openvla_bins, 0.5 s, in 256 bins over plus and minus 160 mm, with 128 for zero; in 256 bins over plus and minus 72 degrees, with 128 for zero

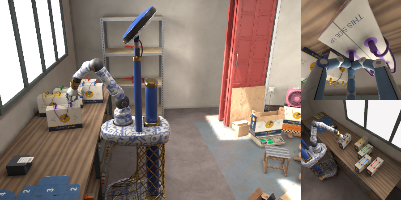R -677 16 2257, -39 78 49, -78 1 -63, 0, tips 0 -8 132, 5 6 130, -7 5 134. Base. Camera 1039, -1 -93 -36

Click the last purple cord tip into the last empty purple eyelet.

127 121 126 128 128 128 128 128 97 140 159 146 142 96 147 144 128 128 128
